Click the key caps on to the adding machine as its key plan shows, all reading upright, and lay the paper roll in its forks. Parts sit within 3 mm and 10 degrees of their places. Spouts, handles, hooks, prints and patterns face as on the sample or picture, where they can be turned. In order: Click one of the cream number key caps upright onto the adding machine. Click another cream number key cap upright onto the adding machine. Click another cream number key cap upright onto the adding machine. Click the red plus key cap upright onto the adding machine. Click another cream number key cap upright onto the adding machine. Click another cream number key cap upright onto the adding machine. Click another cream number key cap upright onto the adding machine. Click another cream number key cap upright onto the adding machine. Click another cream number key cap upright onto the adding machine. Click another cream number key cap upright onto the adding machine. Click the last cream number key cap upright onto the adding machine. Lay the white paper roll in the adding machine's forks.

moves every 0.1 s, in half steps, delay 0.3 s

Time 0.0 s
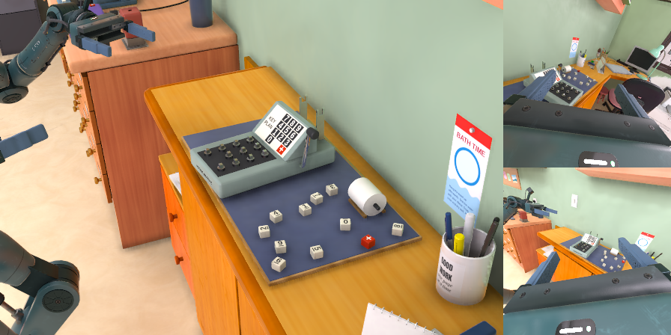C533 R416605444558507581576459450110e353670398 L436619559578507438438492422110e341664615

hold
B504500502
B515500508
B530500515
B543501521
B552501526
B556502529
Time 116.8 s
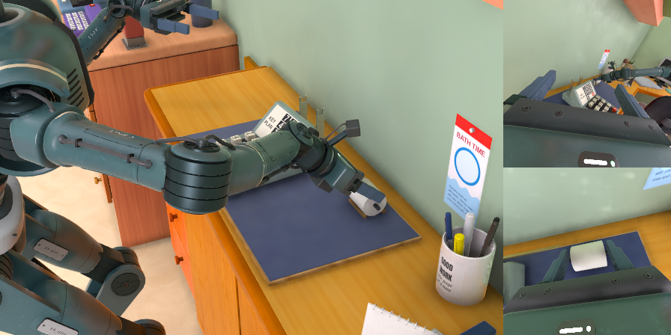C533 R551675501571565527536500407068e478614425 L471619586587507452452492412110e368665627

hold
R500500500500500500494
hold
hold
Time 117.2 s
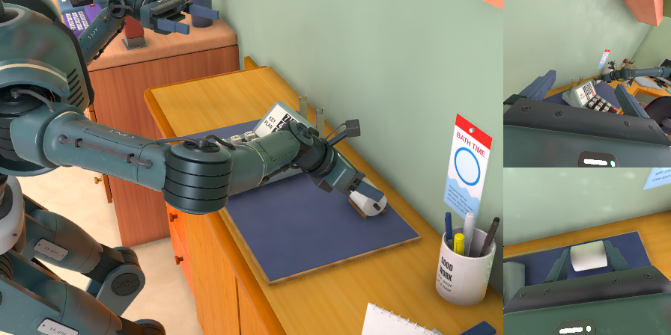C533 R551675502571565528536500407060e478614425 L471619586587507452452492412110e368665627

hold
R500480500
R500458502
R495436513
R488428526500498500500
R483426543e508464518
R478430559500496500500e514462531
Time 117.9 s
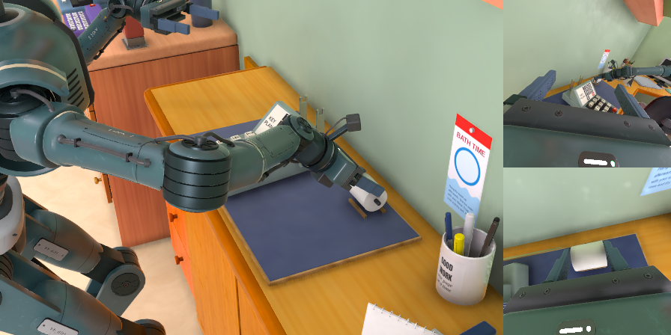C533 R551671502571565527536500407060e478612425 L471619586587507452452492412110e368665627

R474438568
R470446573500496500500
R470450577
R470458575500496498500
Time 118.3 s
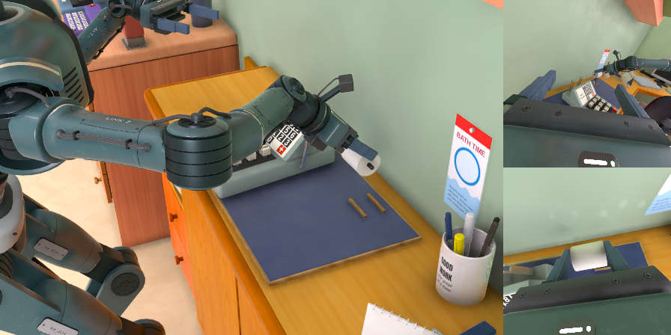C533 R547655511570565529538500407060e479604428 L471619586587507452452492412110e368665626

R470466575e514476558
R468474575500496500500
R468480575500496500500
R470488575
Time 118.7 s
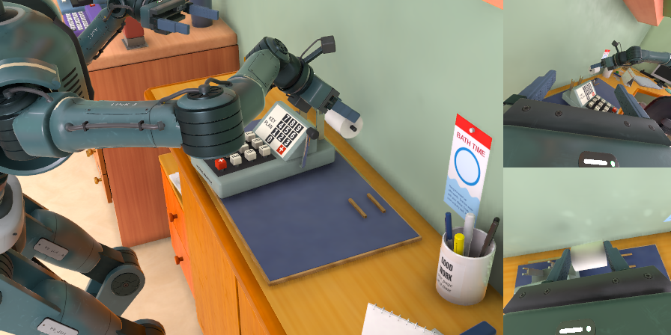C533 R541644527570565530540500408060e483600439 L471619586587507452453492412110e368665627

R473496570500496500500
R475500562e503494554
R479504551502496498500
R484506539
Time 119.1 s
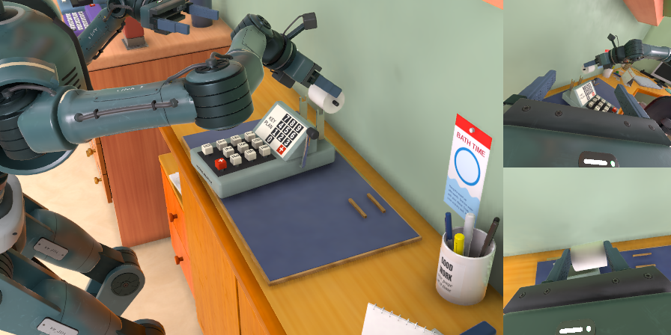C533 R534640544569565532542500409060e486597453 L471619586587507452453492412110e368665626

R491510525500498500500
R493512515
R497510505500498500500
R500508500
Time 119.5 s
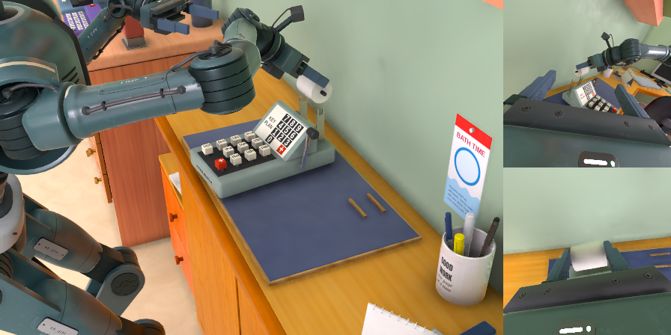C533 R530641555568565534544500410060e486597463 L471619586587507452452492412110e368665626

hold
hold
hold
R500502500
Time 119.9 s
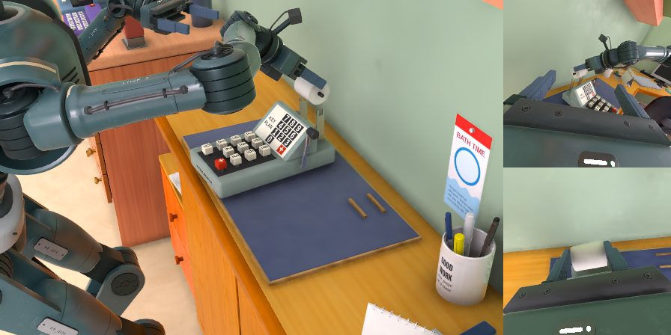C533 R529643557568565535546500411060e486598465 L471619586587507452452492412110e368665626

R500508500
R500520500
R500528500
R500528500
R500524500
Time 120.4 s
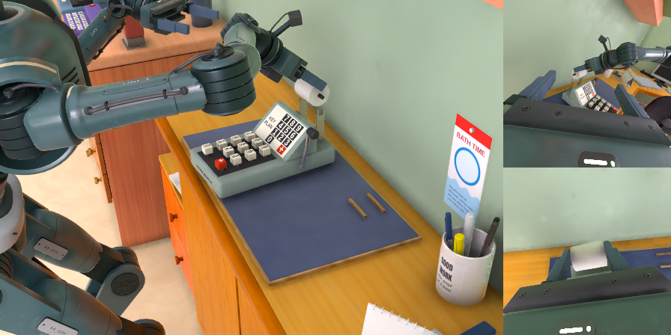C533 R529644557568565535546500411060e486599465 L471619586587507452452492412110e368665626

R500520500
R500518500
R500514500
R500510500
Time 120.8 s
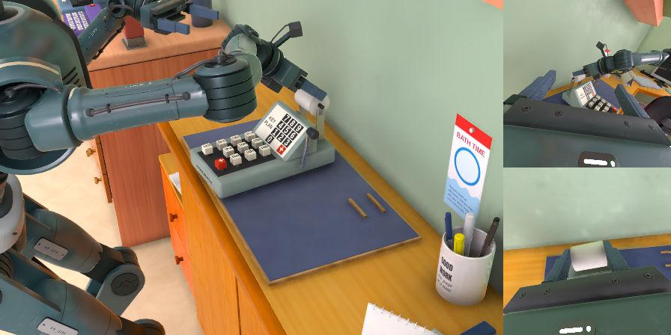C533 R529650557568565535546500411060e487602465 L471619586587507452452492412110e368665626

R500506500
hold
hold
R500500500500500500510
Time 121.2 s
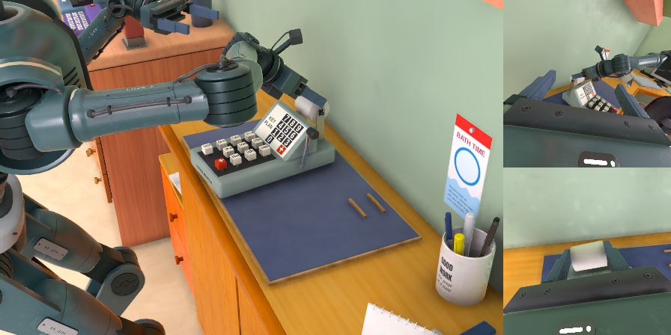C533 R529654557568565535546500411060e487604465 L471619586587507452452492412110e368665626

hold
hold
hold
R500492500
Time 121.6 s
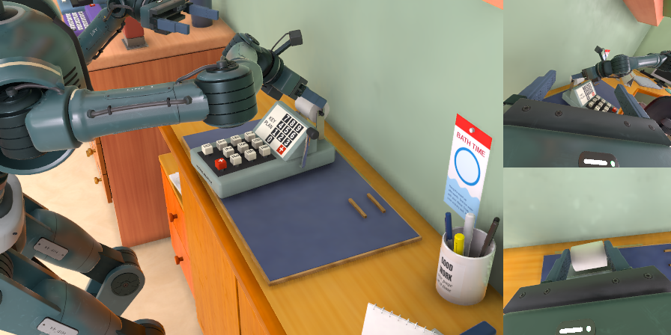C533 R529654557568565535546500411061e487604465 L471619586587507452452492412110e368665626

R500474500e498480500
R493460494e497470495
R481454486
R465456474
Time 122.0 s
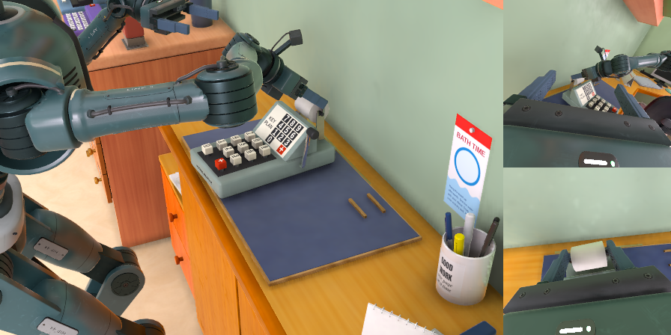C533 R529653557568565535546500411070e487604465 L471619586587507452452492412110e368665626

R451462463
R441470459
R438478456
R447484462e492480468
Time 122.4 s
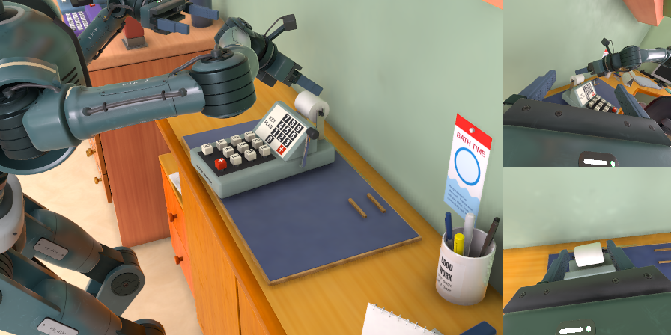C533 R525644554568565535546500411070e486598461 L471619586587507452452492412110e368665626

R461490471
R475496481
hold
R498500500
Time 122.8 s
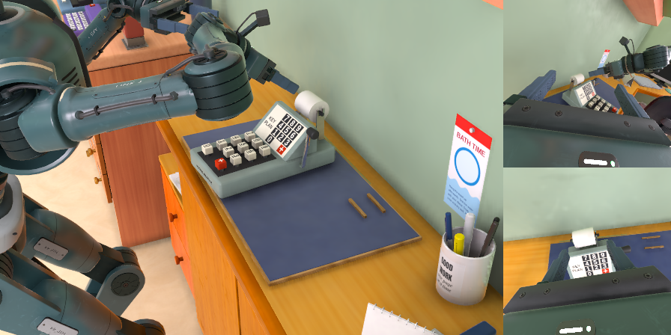C533 R512639545568564535546500411070e485593453 L471619586587507452452492412110e368665626

hold
R500500500
hold
hold
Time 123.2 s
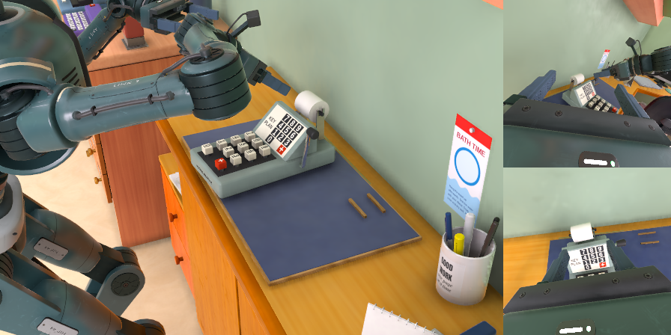C533 R509638543568565535546500411070e485593451 L471619586587507452452492412110e368665626

hold
hold
hold
hold
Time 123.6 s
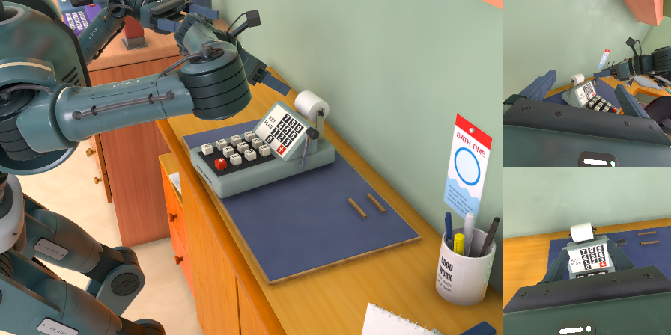C533 R508638543568565535546500411070e485593451 L471619586587507452452492412110e368665626

hold
hold
hold
hold
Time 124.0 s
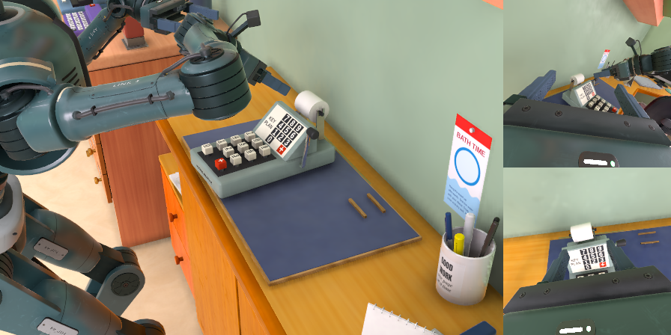C533 R508638543568565535546500411070e485593451 L471619586587507452452492412110e368665626

done
